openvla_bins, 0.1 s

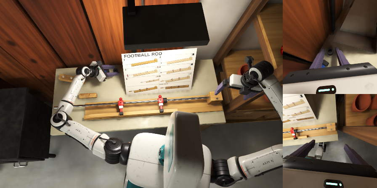R 437 4 970, 0 34 94, 98 18 -6, 128. L -176 -157 1327, 59 -13 80, 56 78 -29, 48. Base. Camera 1216, 0 -34 -94

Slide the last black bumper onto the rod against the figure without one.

128 128 128 128 128 128 255 128 128 128 128 128 128 96 128 128 128
